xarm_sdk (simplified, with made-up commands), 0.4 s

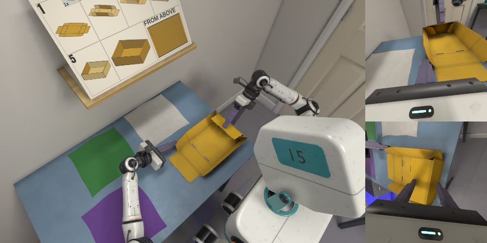R 393 -255 72, 5 49 -87, -8 -87 -49, 70. L 522 -4 34, -8 -90 -43, -100 9 0, 0. Base. Camera 183 332 969, 36 -41 -84, -73 -69 2
right.set_servo_cartesian([393.3, -255.2, 72.3, -150.8, -0.1, -5.5])
right.set_gripper_position(465)
left.set_servo_cartesian([522.2, -4.3, 33.8, -179.9, -64.7, -95.5])
left.set_gripper_position(0)
base.move(0.0, 0.0, 0.0)

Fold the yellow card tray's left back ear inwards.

right.set_servo_cartesian([393.0, -256.0, 69.1, -151.2, 0.1, -5.5])
right.set_gripper_position(461)
left.set_servo_cartesian([492.4, -7.1, 38.7, -179.7, -64.8, -95.8])
base.move(-0.2, 0.0, 0.0)
